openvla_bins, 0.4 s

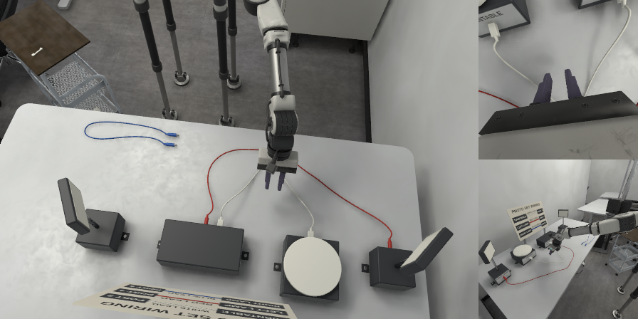R 103 77 1097, -6 77 63, -99 -11 4, 26. Base. Camera 1089, 1 -45 -89

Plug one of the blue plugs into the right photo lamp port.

78 99 126 126 109 88 64 128 128 128
